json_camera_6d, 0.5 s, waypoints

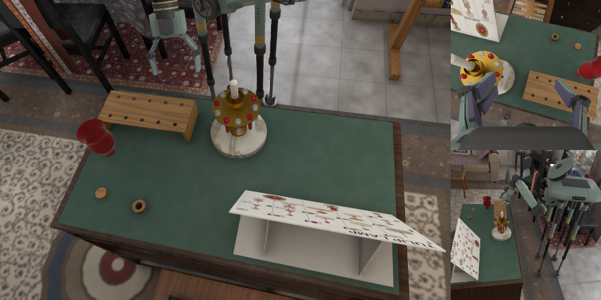R -133 -219 854, 10 87 48, -99 8 6, 105. Base. Camera 920, -9 -47 -88
{"arm": {"position": [-0.133, -0.219, 0.854], "rotation": [-0.008, 0.487, -0.873, -0.995, 0.085, 0.056], "gripper": 0.105}, "base": [0.000, 0.000, 0.000]}

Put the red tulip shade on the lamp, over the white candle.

{"arm": {"position": [-0.310, -0.189, 0.930], "rotation": [-0.178, 0.348, -0.920, -0.983, -0.106, 0.150], "gripper": 0.105}, "base": [0.000, 0.000, 0.000]}
